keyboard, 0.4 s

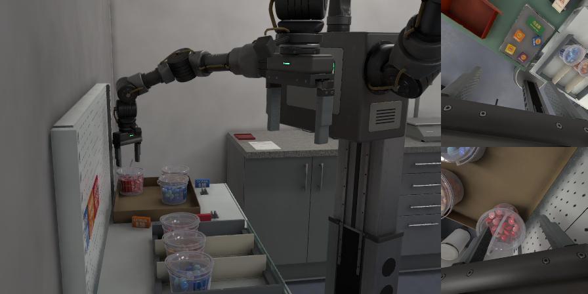R -359 463 1750, 0 100 0, -61 0 -79, 84. L 124 140 739, 0 100 0, -51 0 86, 110. Base. Camera 610, 0 22 97, 100 -1 0

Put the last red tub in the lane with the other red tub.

R> f3 w37 e8 x50
